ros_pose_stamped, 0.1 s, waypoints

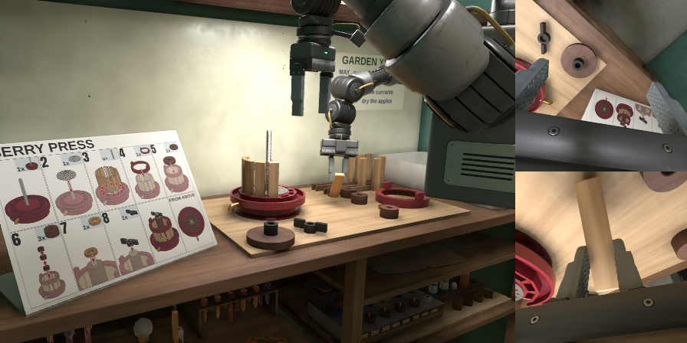R 461 -285 900, -13 29 -95, -86 -51 -4, 27. L 363 134 1132, 0 0 -100, 0 100 0, 110. Base. Camera 14 876 1169, 53 -83 -20, -84 -54 2
right_pose: {position: {x: 0.4611, y: -0.2853, z: 0.9001}, orientation: {x: -0.858, y: 0.488, z: 0.129, w: 0.096}}
right_gripper: {position: 0.0268}
left_pose: {position: {x: 0.3626, y: 0.1339, z: 1.1321}, orientation: {x: -0.001, y: 1.000, z: -0.001, w: 0.000}}
left_gripper: {position: 0.1100}
base: {forward: 0.0000, left: 0.0000, turn_left: 0.000}

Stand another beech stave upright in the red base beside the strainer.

right_pose: {position: {x: 0.4594, y: -0.2852, z: 0.9046}, orientation: {x: -0.845, y: 0.493, z: 0.168, w: 0.121}}
right_gripper: {position: 0.0003}
left_pose: {position: {x: 0.3627, y: 0.1347, z: 1.1314}, orientation: {x: -0.001, y: 1.000, z: 0.000, w: 0.000}}
base: {forward: 0.0000, left: 0.0000, turn_left: 0.001}
